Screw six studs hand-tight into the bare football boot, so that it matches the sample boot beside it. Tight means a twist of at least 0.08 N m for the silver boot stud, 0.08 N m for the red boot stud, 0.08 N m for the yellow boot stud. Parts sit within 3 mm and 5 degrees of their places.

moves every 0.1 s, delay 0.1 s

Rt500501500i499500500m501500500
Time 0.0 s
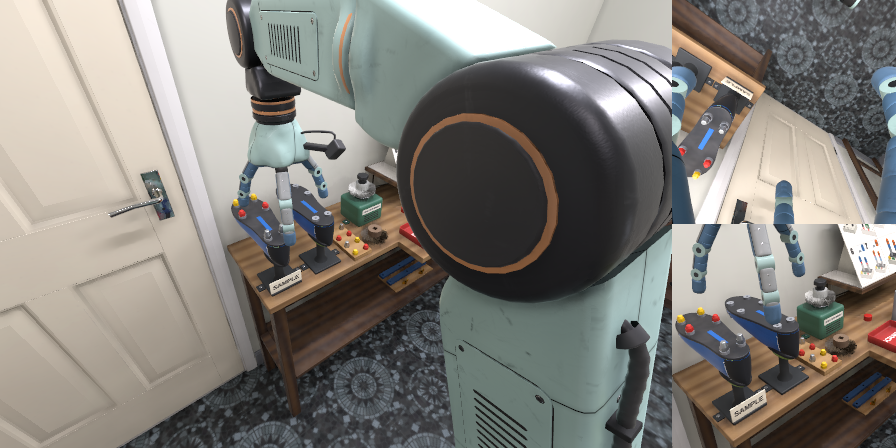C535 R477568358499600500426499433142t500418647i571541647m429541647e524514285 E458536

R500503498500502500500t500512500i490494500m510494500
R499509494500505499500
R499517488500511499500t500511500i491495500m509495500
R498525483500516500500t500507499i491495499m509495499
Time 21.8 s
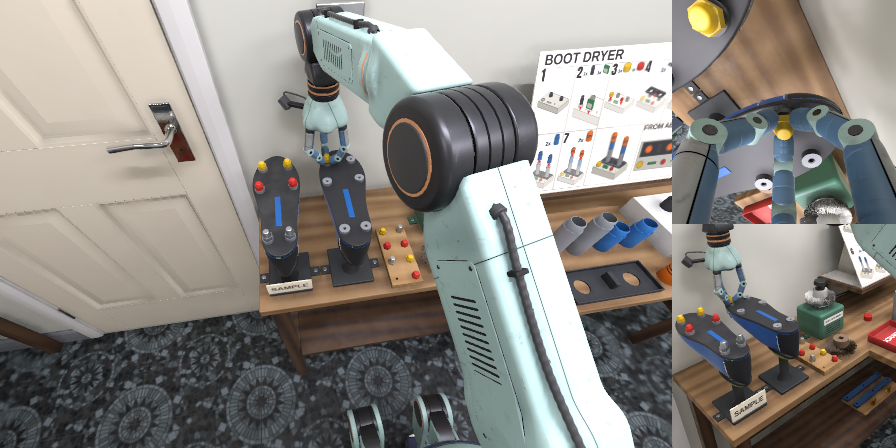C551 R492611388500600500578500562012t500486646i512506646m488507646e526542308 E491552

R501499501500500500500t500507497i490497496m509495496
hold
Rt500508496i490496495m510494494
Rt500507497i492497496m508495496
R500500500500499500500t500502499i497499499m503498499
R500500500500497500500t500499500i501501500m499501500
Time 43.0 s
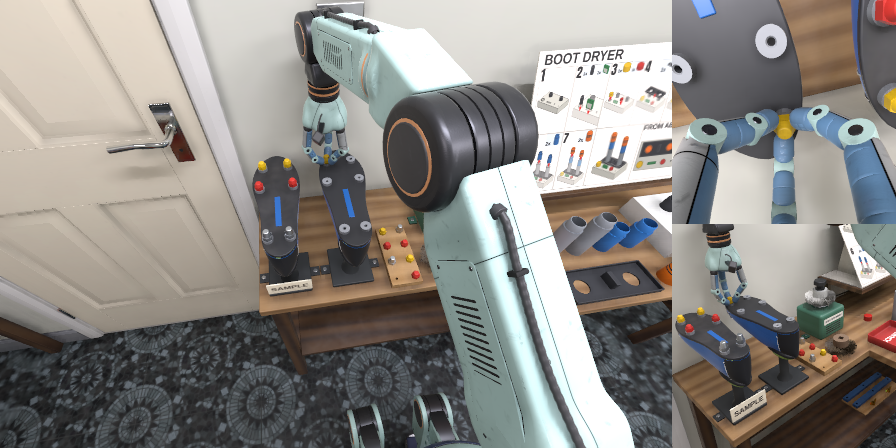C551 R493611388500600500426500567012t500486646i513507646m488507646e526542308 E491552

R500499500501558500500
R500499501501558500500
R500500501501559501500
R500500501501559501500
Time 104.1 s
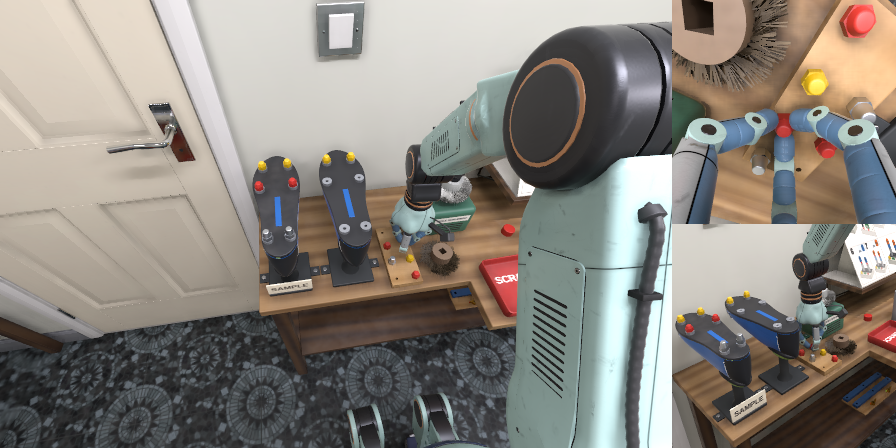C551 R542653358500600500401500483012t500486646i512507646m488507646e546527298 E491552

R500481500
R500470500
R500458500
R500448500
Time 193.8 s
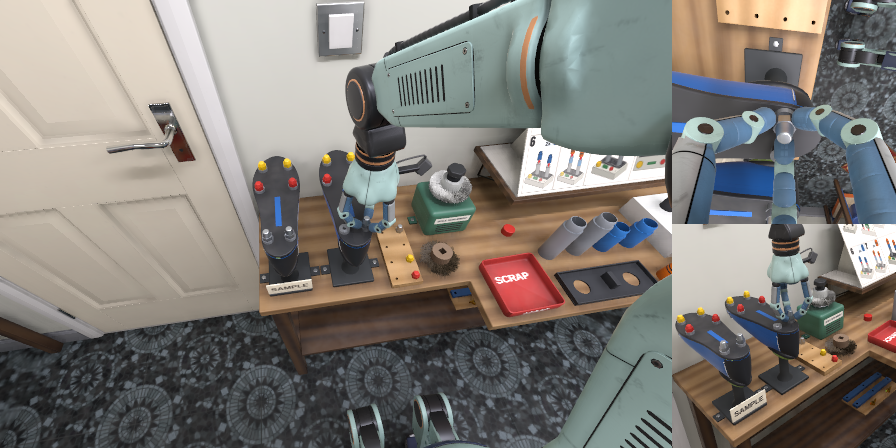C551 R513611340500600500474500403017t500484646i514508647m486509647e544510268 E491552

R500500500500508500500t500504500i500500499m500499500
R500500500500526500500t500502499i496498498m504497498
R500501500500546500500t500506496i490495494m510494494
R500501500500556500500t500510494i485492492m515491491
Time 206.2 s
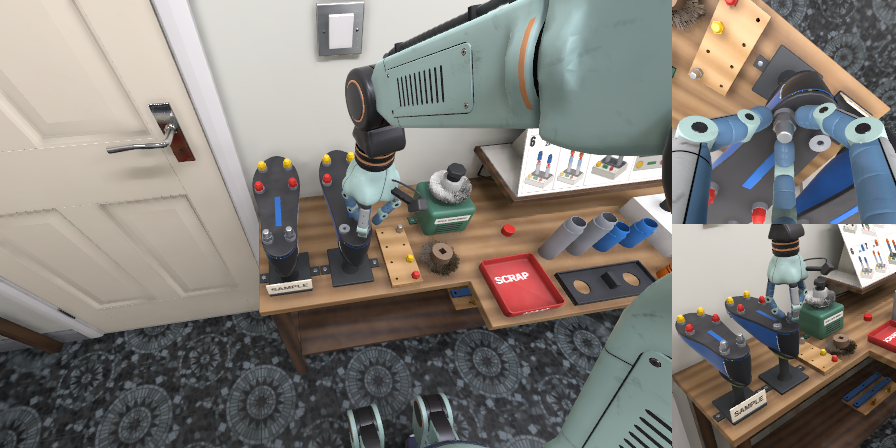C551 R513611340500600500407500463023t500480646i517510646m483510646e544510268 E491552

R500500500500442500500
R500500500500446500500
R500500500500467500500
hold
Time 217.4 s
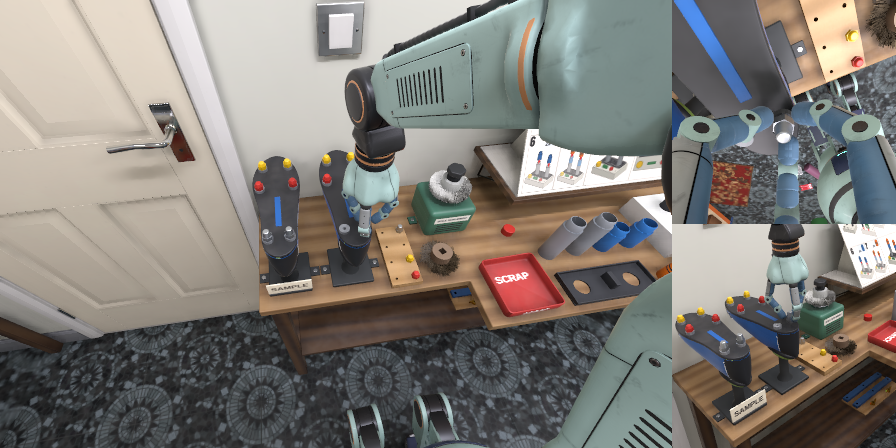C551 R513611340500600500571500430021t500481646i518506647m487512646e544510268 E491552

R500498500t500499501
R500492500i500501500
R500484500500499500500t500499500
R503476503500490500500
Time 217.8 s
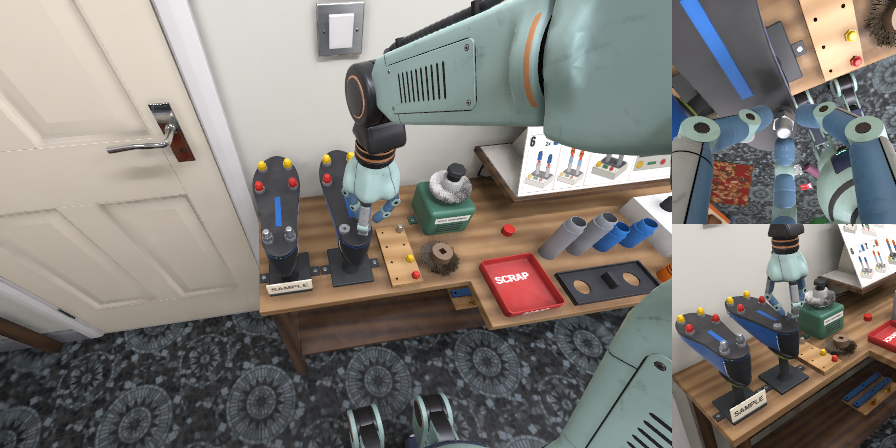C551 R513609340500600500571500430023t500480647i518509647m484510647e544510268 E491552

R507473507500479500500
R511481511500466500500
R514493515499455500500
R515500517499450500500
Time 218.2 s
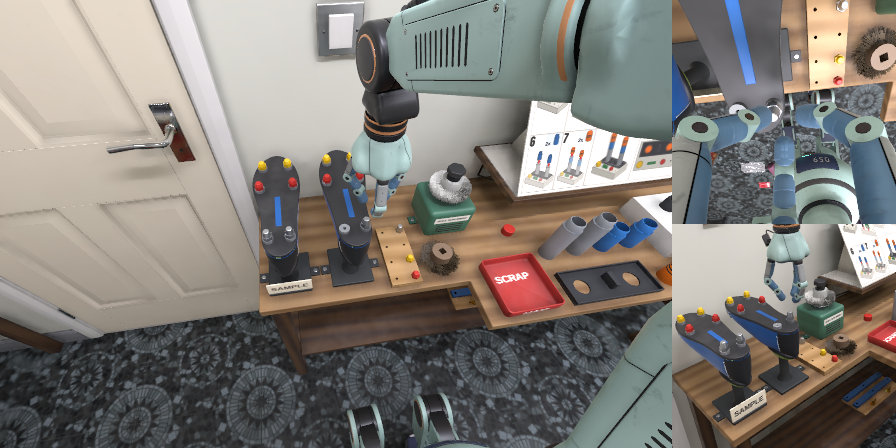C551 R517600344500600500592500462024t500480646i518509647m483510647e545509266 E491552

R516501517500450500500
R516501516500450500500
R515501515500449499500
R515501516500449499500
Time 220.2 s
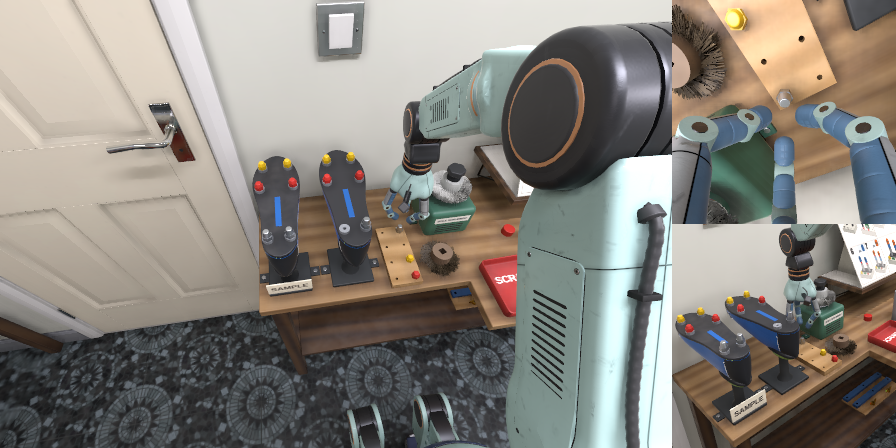C551 R540641369500600499436501577024t500480646i518509647m483510647e546527298 E491552

R499515499
R500507499
hold
hold
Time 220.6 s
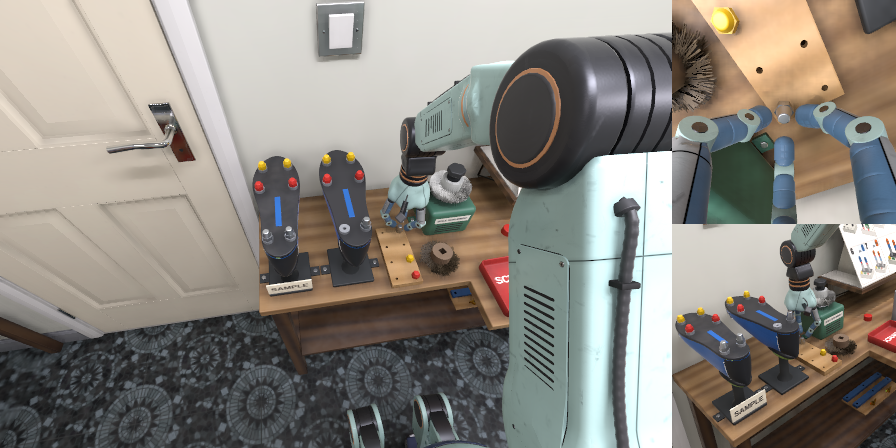C551 R540647369500600500436500577024t500480646i518509647m483510647e546530301 E491552

hold
R500505501
R500511501
R500513501
R500512500
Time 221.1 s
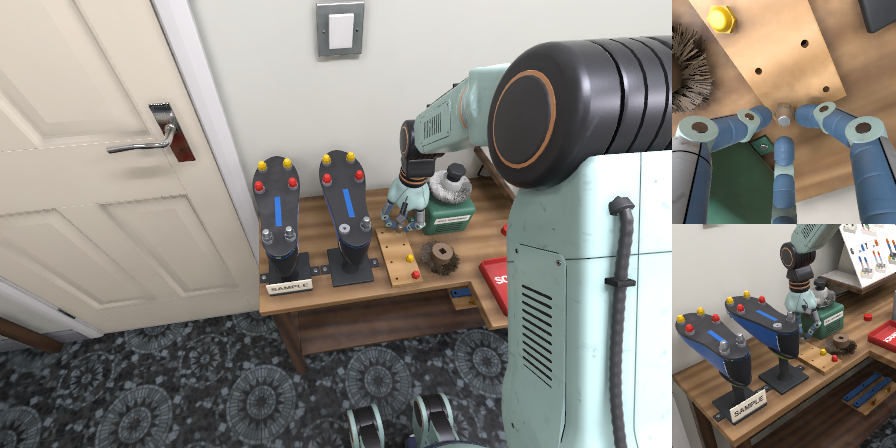C551 R540649369500600500436500577024t500480646i518509647m483510647e546531302 E491552

R500510500
R500508500
R500504500
Ri500501500
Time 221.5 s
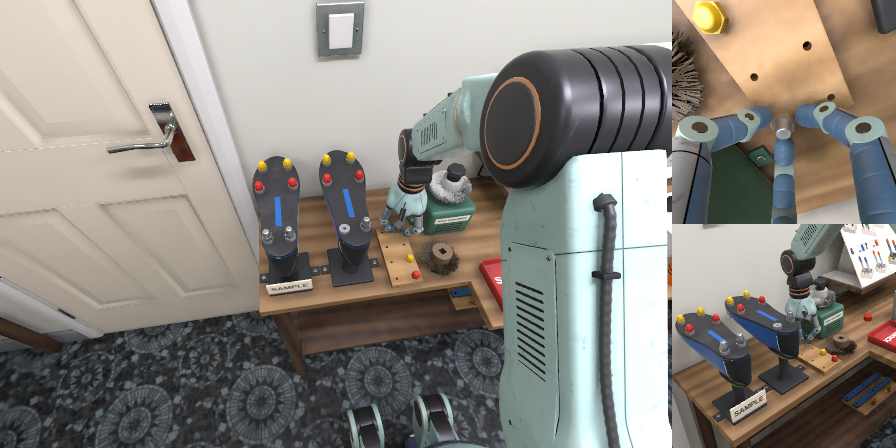C551 R540653369500600500437500577024t500480646i518509647m483510647e545533304 E491552

hold
Rm499500500
Rt500504500i495499500m504497500
hold
Rt500504500i496498500
Rt500504500i496498500m505497500
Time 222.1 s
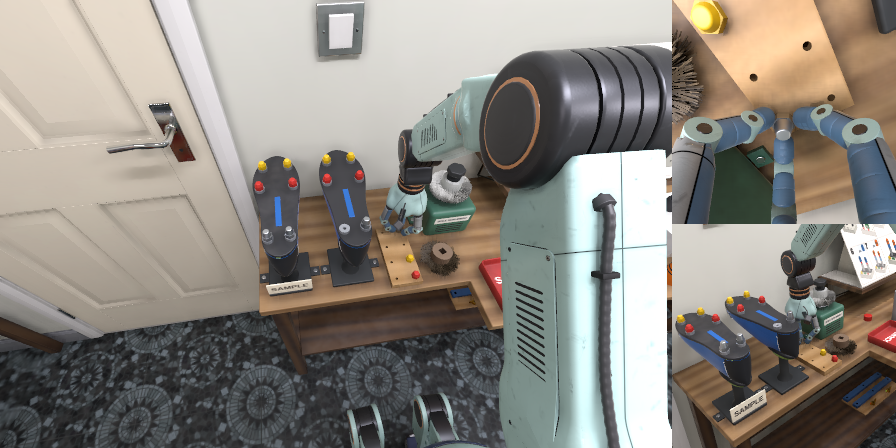C551 R540653370500600500436500577017t500483646i514509646m486508647e545533304 E491552

Rt500504500i496497500m505497500
Rt500501500i499499500m501499500
Rt500504497i494497496m506497496
Rt500508495i489494493m511494493
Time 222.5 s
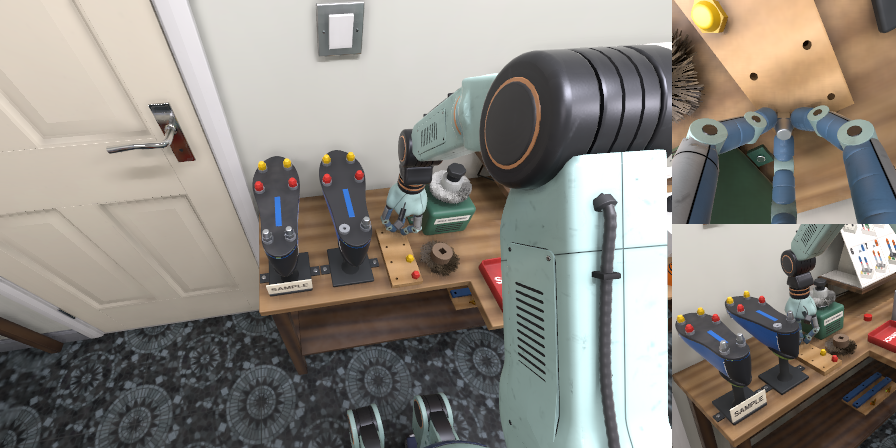C551 R540653370500600500437500577015t500484647i513508647m487507648e545533304 E491552

Rt500511494i486492491m514492491
R500500500i487493493
R500498500i488493493m513493493
R500494500
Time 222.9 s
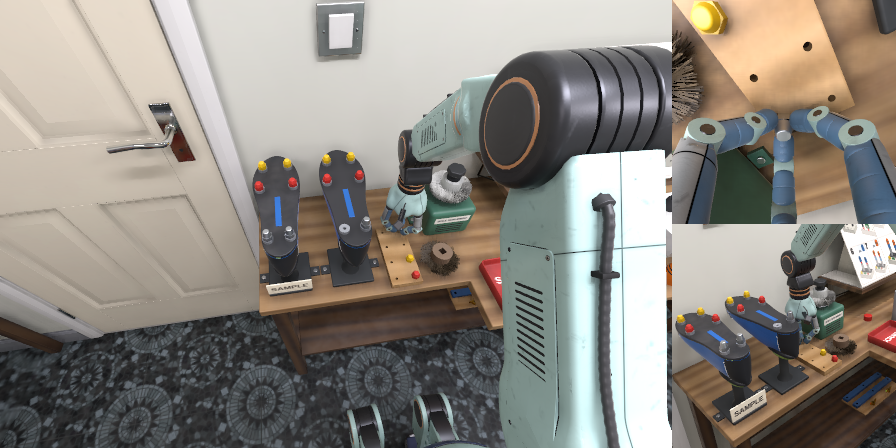C551 R540654369500600500437500577012t500486646i512507646m488507646e545533304 E491552

R500487500
R500476500
R500466500
R500456500
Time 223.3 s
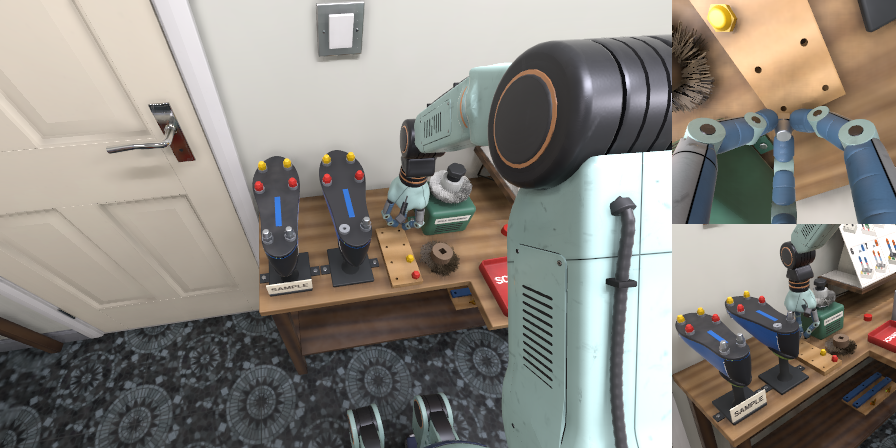C551 R540646369500600500436500577012t500486646i512507646m488507646e546531302 E491552

R500448500
R500445499
R500443500
R500445500
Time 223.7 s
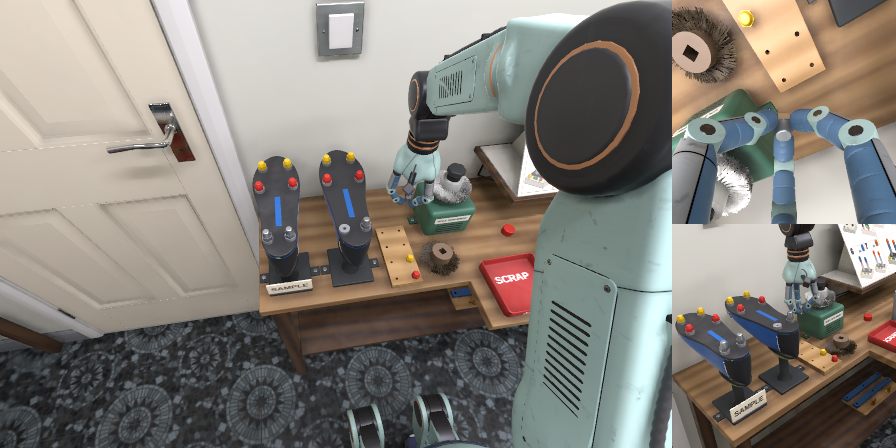C551 R540623369500600500436500577012t500486646i512507646m488507646e546523293 E491552

R499446499500497500500
R492451493500485500500
R484462486499470500500
R477479482499459500500
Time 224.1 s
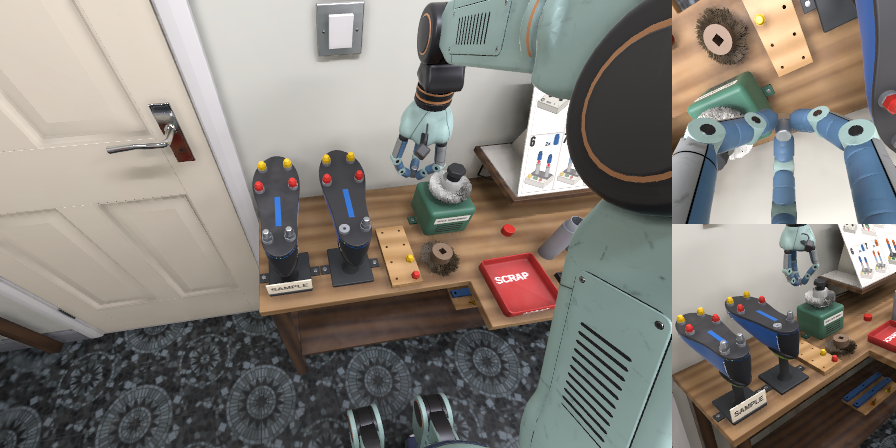C551 R537601367500600501425499566012t500486646i512507646m488507646e547517284 E491552

R474494480499454500500
R473501479499450500500
R473502478499450500500
R473502478499450500500
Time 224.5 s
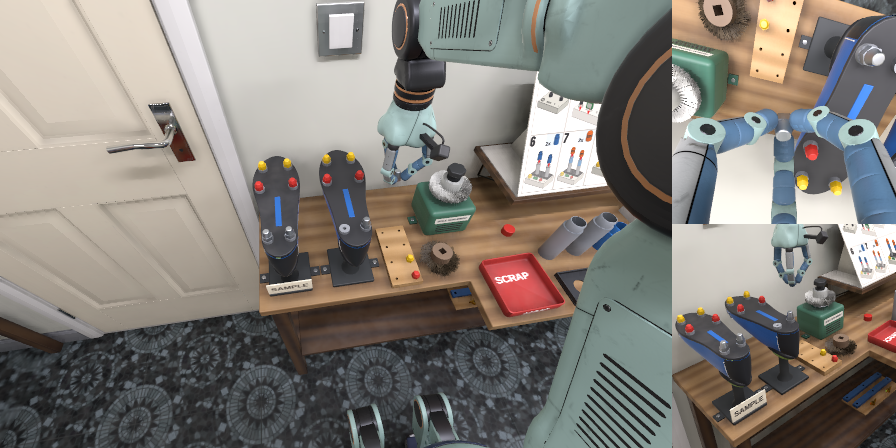C551 R526598358500600500400500501012t500486646i512507646m488507646e545514277 E491552

R473503478500450500500
R472503478500449500500
R472503478499450500500
R473502479499450501500
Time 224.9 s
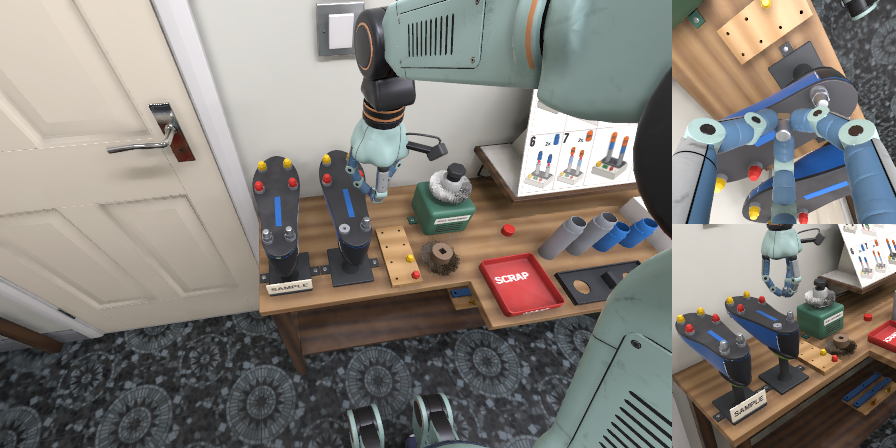C551 R514599348501600501426501432012t500486646i512507646m488507646e544511271 E491552

R475503479499452501500
R478508482499459500500
R483512487500469500500
R491514493500482501500m512492493
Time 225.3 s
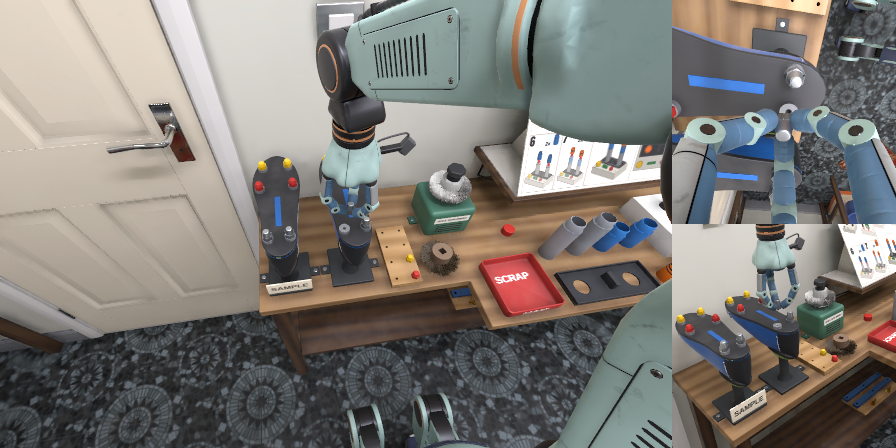C551 R504602340501600500483500402012t500486646i512507646m488507646e543510268 E491552

R497512497
hold
R500502500
hold
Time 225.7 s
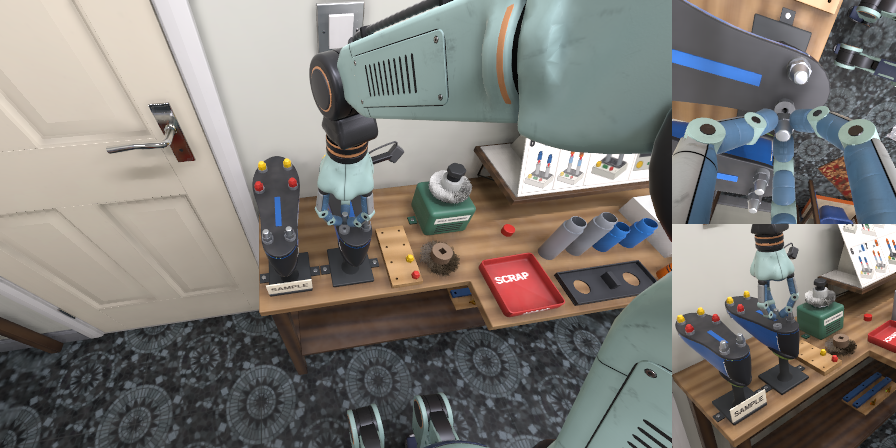C551 R503606339500600500493500400012t500486646i512507646m488506646e542510268 E491552

hold
R500504500
R500508500
R500509500
R501508499
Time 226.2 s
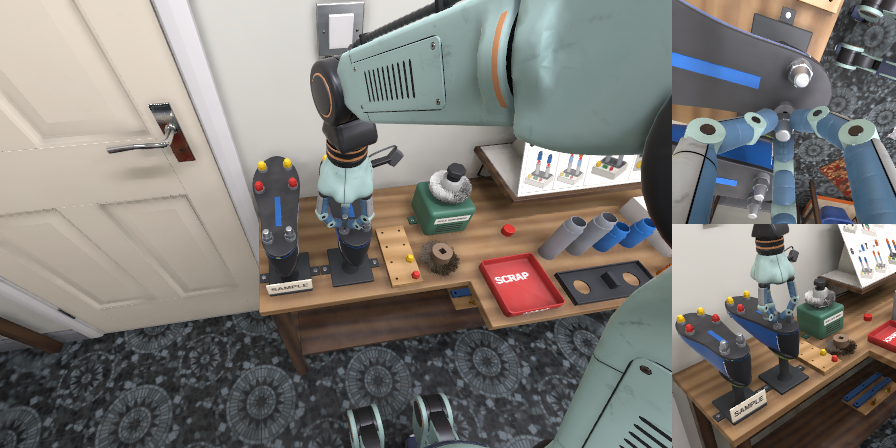C551 R503608339500600500493500400012t500486646i512507646m488506646e542510269 E491552

R500507499
R500505500500503500500
R500503501500523500500
R500502501500544500500
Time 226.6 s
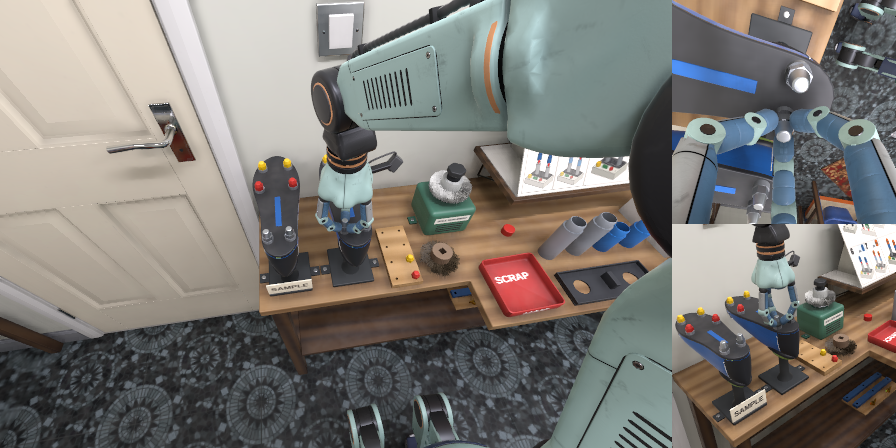C551 R503610339500600500487500401012t500486645i512507646m488507646e542511270 E491552

R500502500500554500500
R500502500500556500500
R500502500500556500500
R500502500500557500500
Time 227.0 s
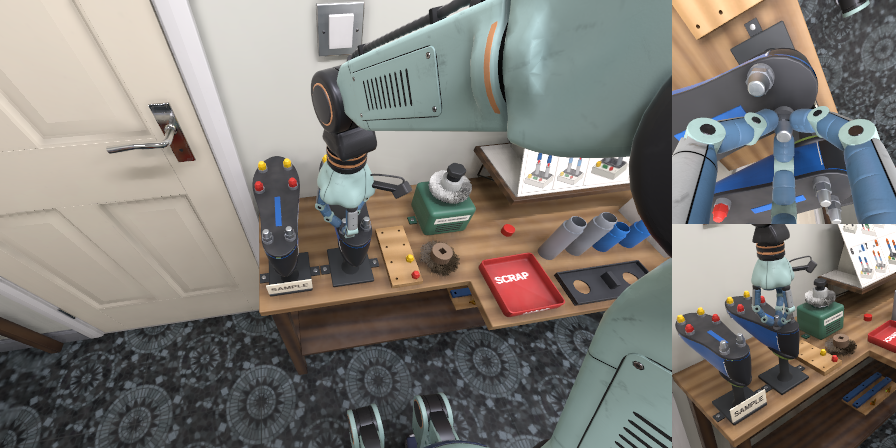C551 R503610338499600500420500439012t500486645i512507646m488507646e542511270 E491552

R500502500500555500500
R500502500500556500500
R500502500500557500500
R500502500500556500500
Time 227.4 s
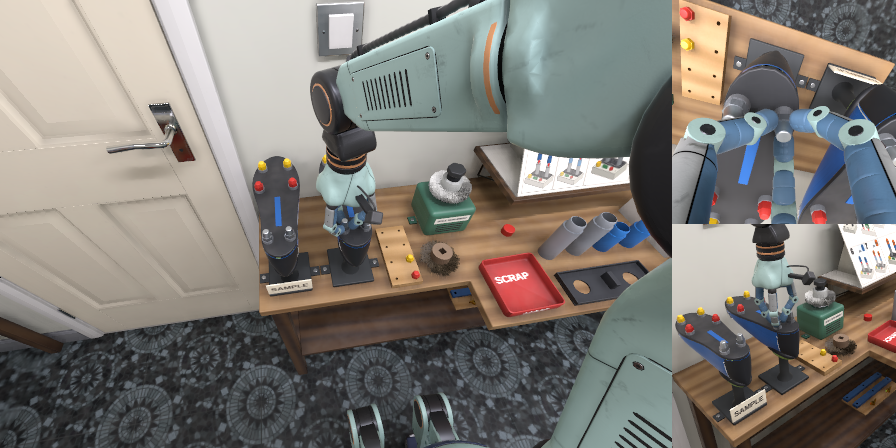C551 R503610339500600501402500517012t500486645i512507646m488507646e542511270 E491552

R500502500500556500500
R500502500500557500500
R500502500500557500500
R500502500500553501500
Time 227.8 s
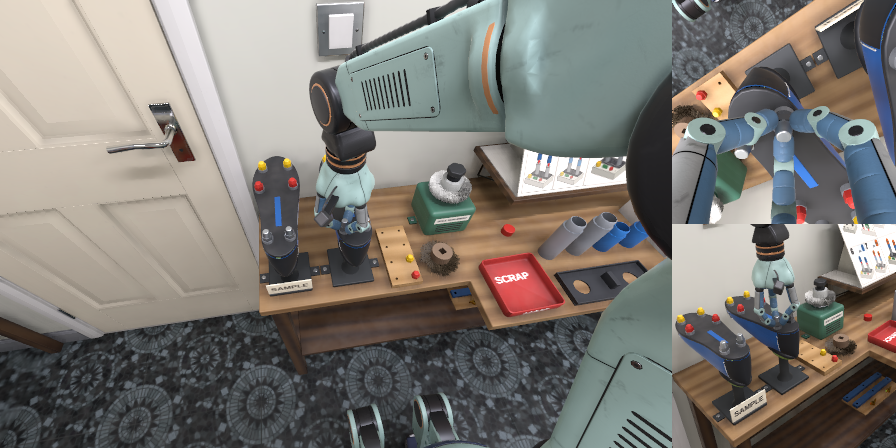C551 R503610339500600500446500584012t500486645i512507646m488507646e541511270 E491552

R500502500500533501500
R500502500500512500500
hold
hold
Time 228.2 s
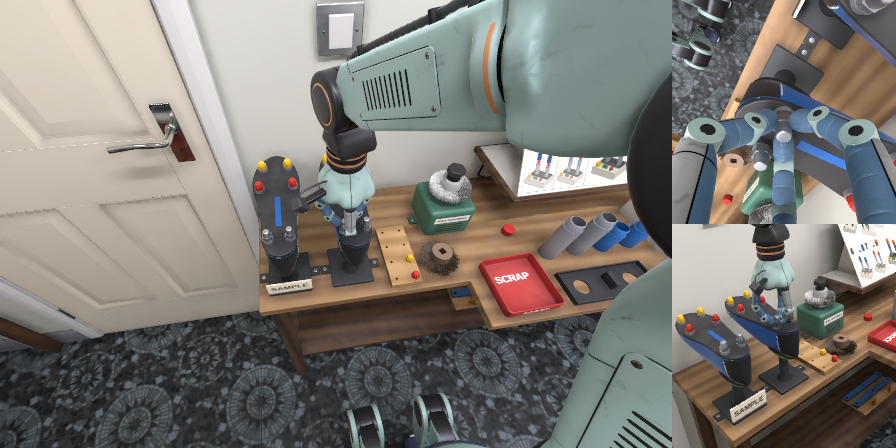C551 R503610339500600500484500599012t500486645i512507646m488507646e542511270 E491552

R500502500500499500500t500507497i491494495m510494494
R500502500500497500500t500502499i497498498m503498498
R500502500500494500500t500499500i501501500m499501500
R500502500500487500500t500497500i503502500m497502500
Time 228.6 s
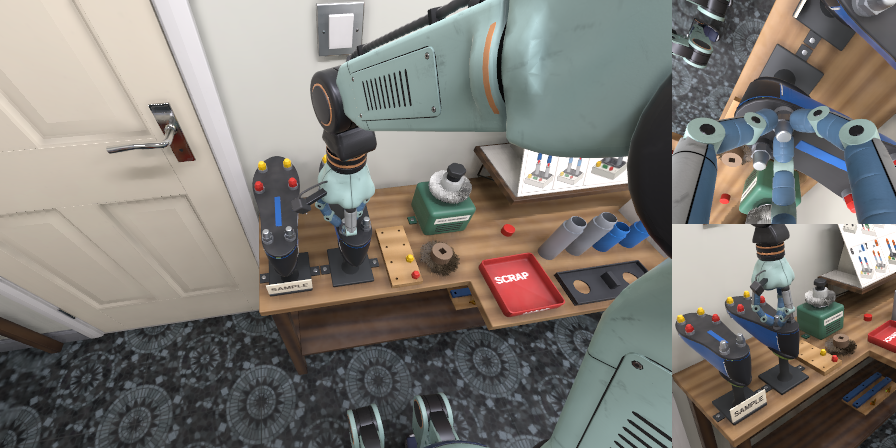C551 R503610339500600500481500598013t500485646i512507646m488507646e542511270 E491552

R500501500499469500500t500497500
R500499500499452500500
R500498500500444500500i501500500
R500499500500442500500
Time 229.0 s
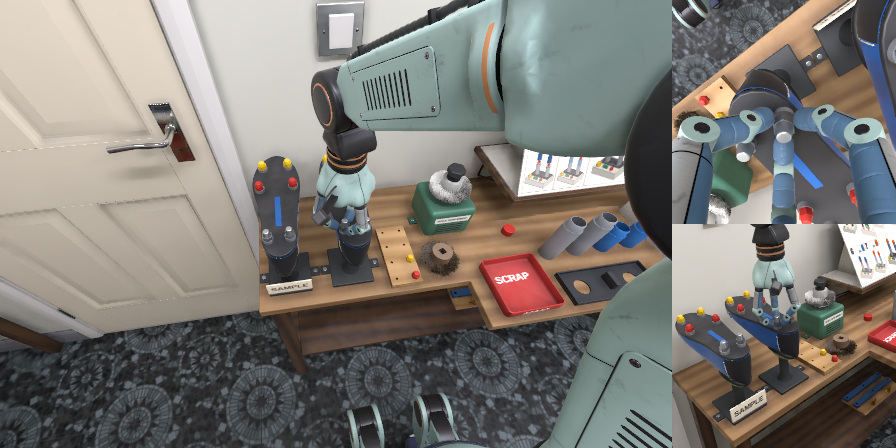C551 R503611338500600500434500575019t500482646i515509646m485508646e542511270 E491552

R500500500500442499500t500501500
R500500500500443499500t500499500i501500500m498501500
R500500500500443500500t500499501i501501501m498501501
R500500500499442500500t500498501i502501501
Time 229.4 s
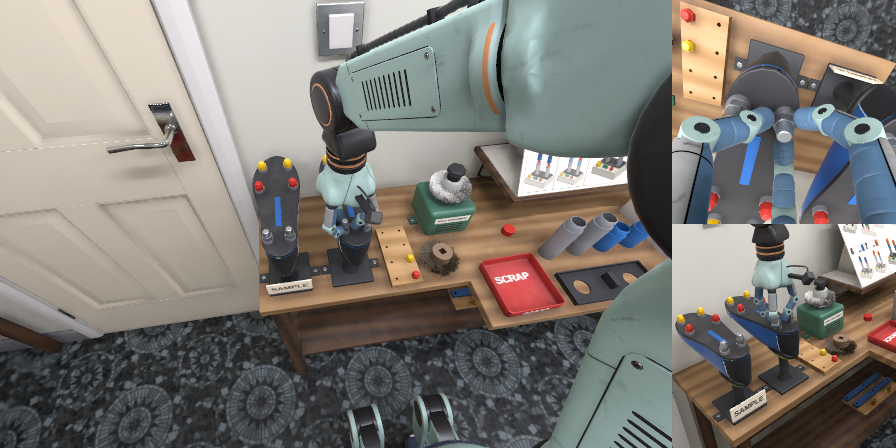C551 R503610338500600500400500498020t500482646i515509646m484509646e542511270 E491552

R500500500499442500500
R500500500500443500500
R500500500500442500500
R500500500500441500500
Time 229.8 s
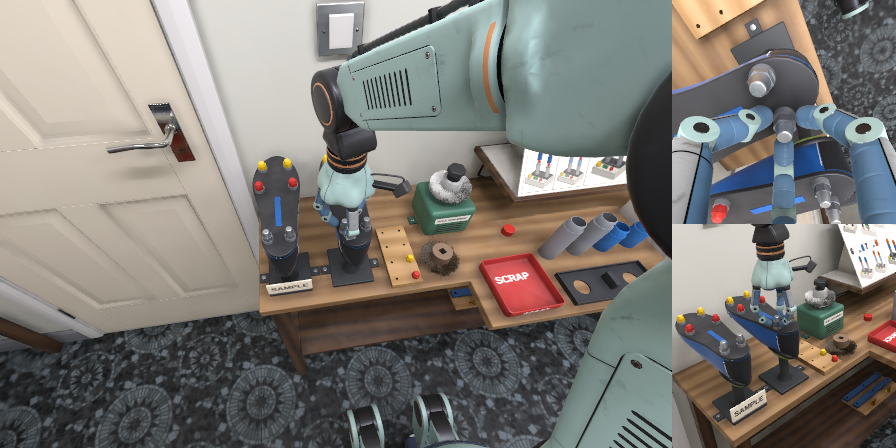C551 R503610338500600500437500423023t500481647i517510647m483510647e542511270 E491552

R500501500500441500500
R500501500500446500500
R500500500500467500500
R500500500500488500500
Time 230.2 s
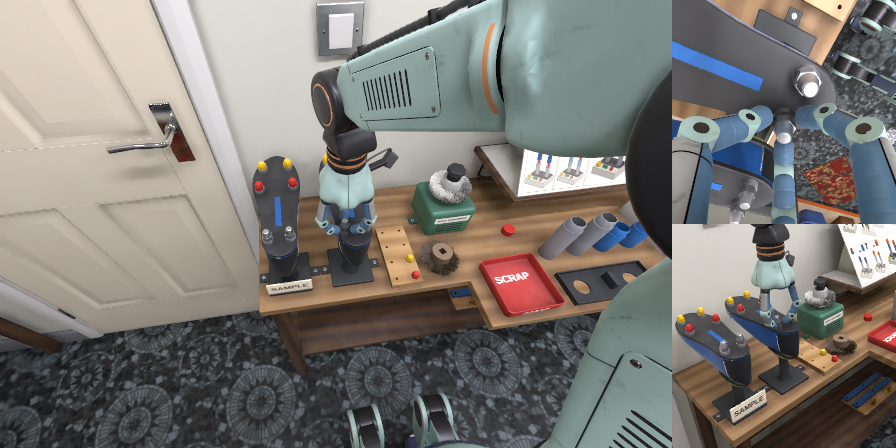C551 R503611339500600500512500401023t500481647i517510647m483510647e542511270 E491552

hold
hold
Rt500505500i496497500m505497500
hold
Rt500505500i496497500m505497500
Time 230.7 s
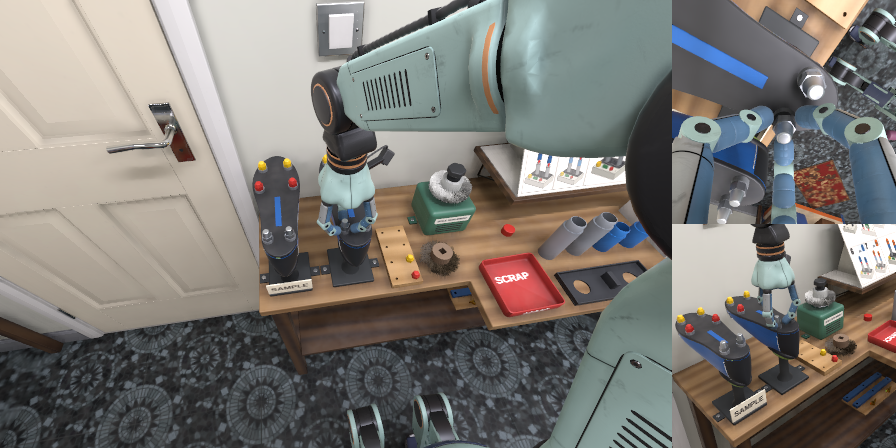C551 R503611339500600500516500401020t500483647i516509647m485509647e542511270 E491552

R500500500500501500500t500505500i495498500m505497500
R500500500500503500500t500501500i499500500m502499499
R500500500500508500500t500504498i494497497m507496496
R500500500500527500500t500508495i489494493m512493492
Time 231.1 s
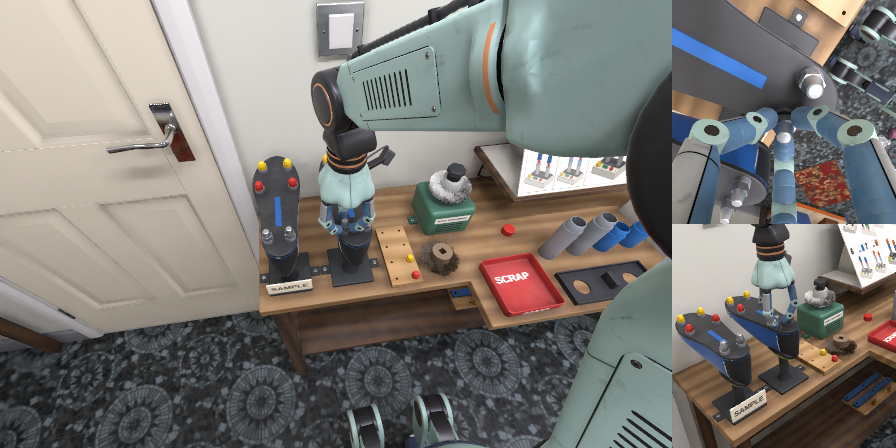C551 R503611339500600500513500401015t500485647i514508647m487508648e542511270 E491552

R500500500500547500500t500511494i486492491m515491491
R500500500500557500500
R500499500500559500500m513491492
R500499500500559500500i487494493
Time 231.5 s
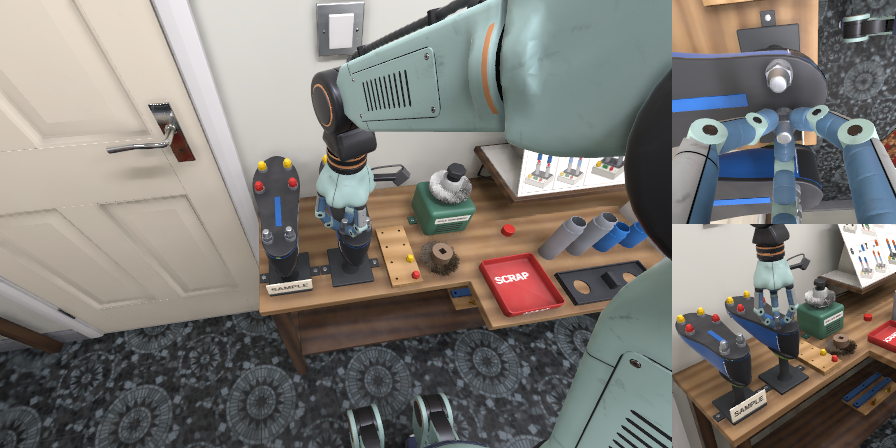C551 R503611338500600500447500415012t500486646i513506646m488507647e542511270 E491552

R500499500501560500500
R500499500501560500500
R500499500500560500500
R500499500500560500500
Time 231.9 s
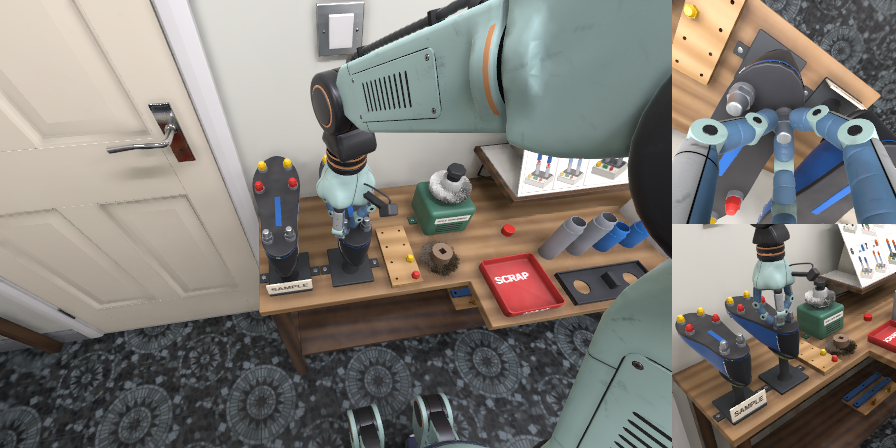C551 R503611338500600500401500488012t500486646i512506646m488507647e542511270 E491552

R500499500500559500500
R500499500500559500500
R500499500500560500500
R500499500501560500500
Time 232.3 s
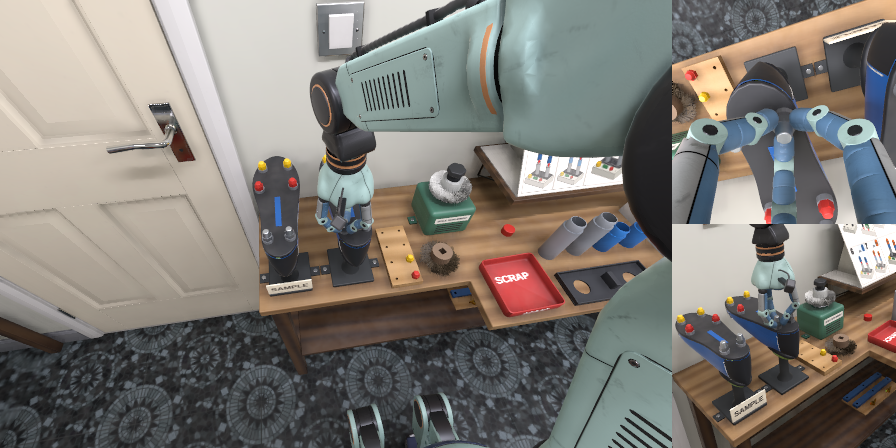C551 R503611338500600500427500569012t500486646i512506646m488507647e541511270 E491552

R500500500501556500500
R500499500500534501500
R500499501500512501500
Rt500509496i489495494m511492494
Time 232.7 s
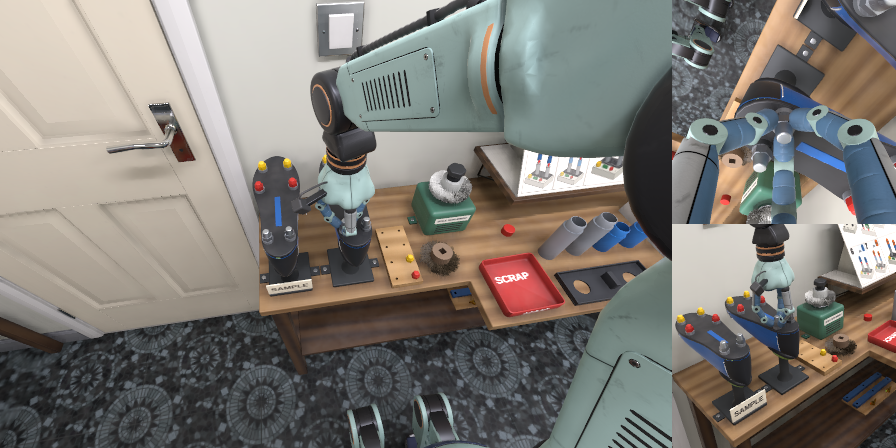C551 R503611338500600500483500599012t500486646i512506646m488507647e541511270 E491552

Rt500508496i490496495m510493494
Rt500506497i492497496m508495496
R500499500500499500500t500502499i497499499m503498499
R500500500500497500500t500499500i501501500m499501500
R500500500500494500500t500497500i503502500m497502500
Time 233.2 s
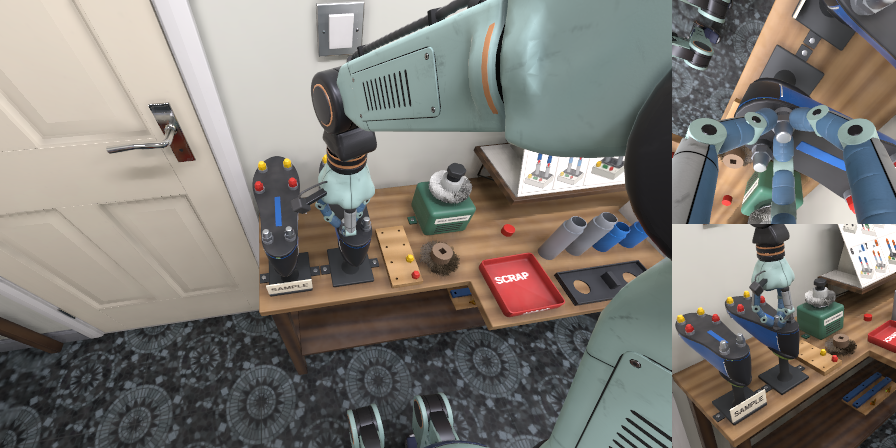C551 R503611339500600500483500598014t500485647i513507646m487507647e542511270 E491552

R500500500500487500500t500496500i504502500m497502500
R500499500500469500500
R500499500500452499500i502501500m498502500
R500499500500444499500i501501500
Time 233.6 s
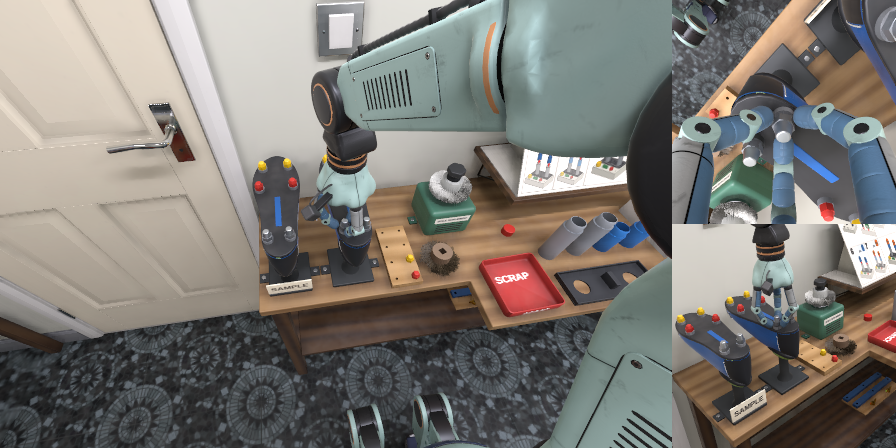C551 R503611339500600500450500587021t500481647i517509646m484509647e542511270 E491552

R500500500499443500500
R500500500499442500500
R500500500500442500500i500501500m499500500
R500500500500442500500
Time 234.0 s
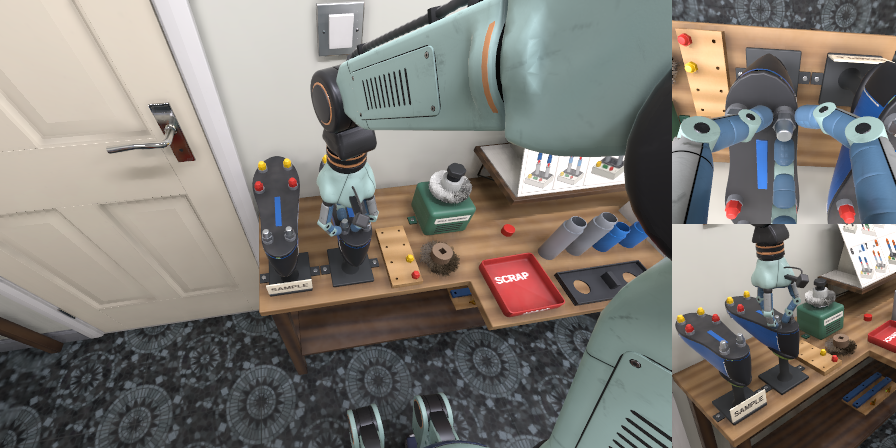C551 R503610339500600500402500520023t500481647i517509646m483510647e541511270 E491552

R500500500500441500500
R500500500500442499500
R500500500500442499500
R500500500499443500500
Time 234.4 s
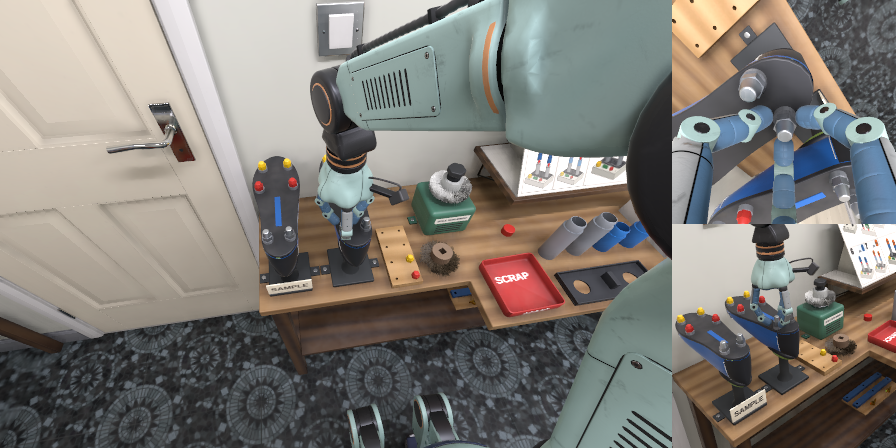C551 R503610339500600500422500438023t500481647i517510646m483510647e542511270 E491552

R500500500499442500500
R500501500500443500500
R500501499500446500500
R500501500500466500500
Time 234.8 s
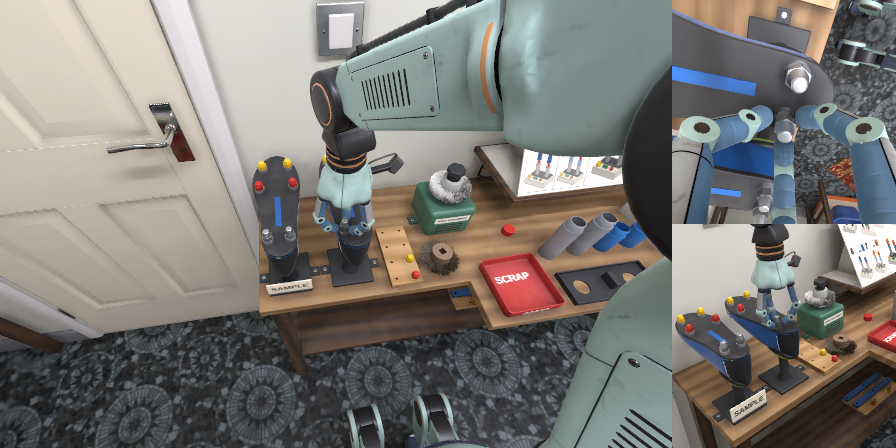C551 R503611339500600500496500400023t500481647i517510646m483510647e541511270 E491552

R500500500500487500500
hold
hold
R500500500500501500500t500505500i496497500m505497500
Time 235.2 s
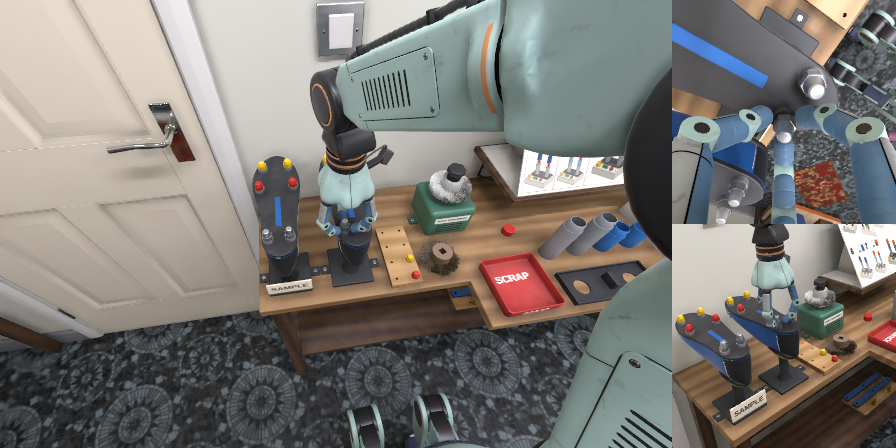C551 R503611338500600500517500401023t500481647i517510646m483510647e541511270 E491552

hold
R500500500500501500500t500505500m505497500
Rt500505500i496498500m506497500
R500500500500502500500t500502499i498499499m503498498
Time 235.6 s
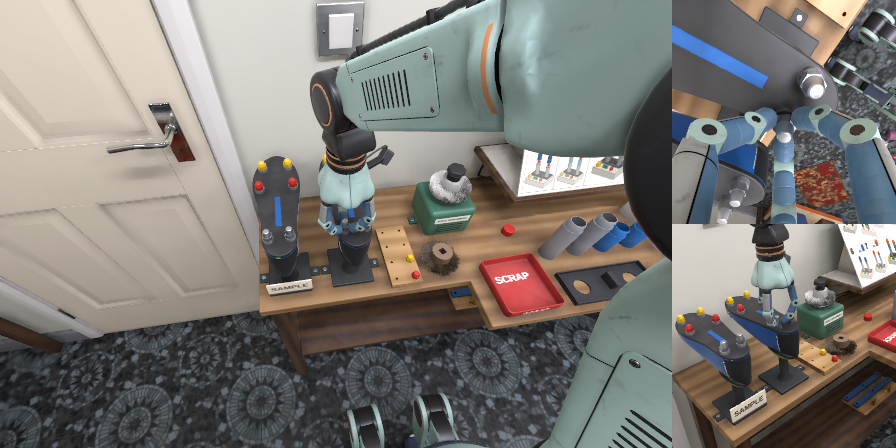C551 R503611338500600500516500401015t500485647i514508647m486508647e541511270 E491552

R501500500500508500500t500506497i492496496m508495495
R501501500500528500500t500510494i487493492m513492491
R500500500500548500500t500511494i486493492m515492491
R500500500501557500500i487493493m514492492
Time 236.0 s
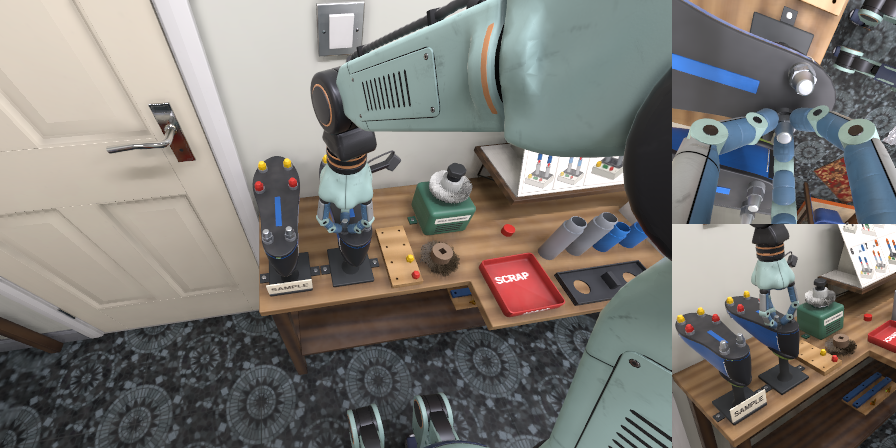C551 R503611338500600500487500401012t500486646i512507646m488507647e542511270 E491552

R500500500501558500500
R500499500500559500500
R500499500500559500500
R500500500500560500500
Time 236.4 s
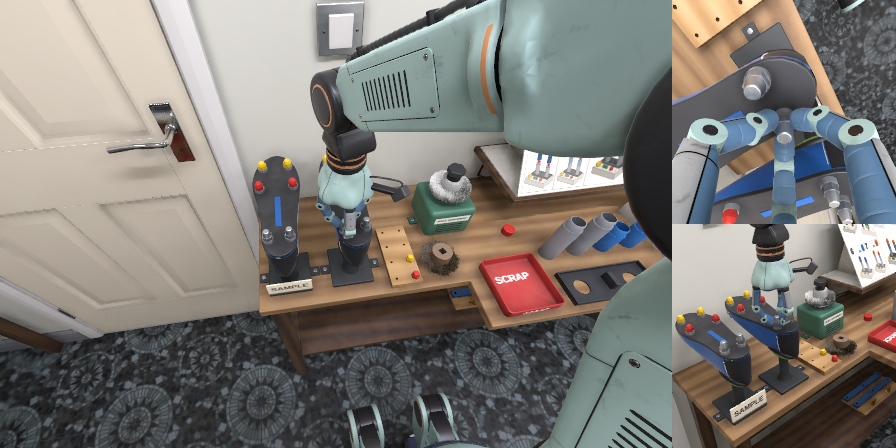C551 R503611339500600500416500446012t500487646i513507646m488507646e541511270 E491552

R500499500501560500500
R500499500501559500500
R500500500500559500500
R500500500500560501500
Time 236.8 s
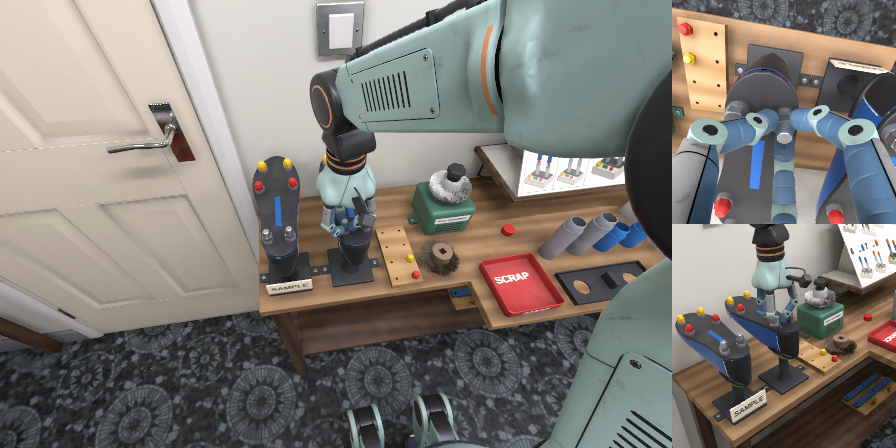C551 R503611338500600500405500531012t500486646i513507646m488507646e541511270 E491552

R500499500501560500500
R500499500501560500500
R500500500500556500500
R500500501500534501500
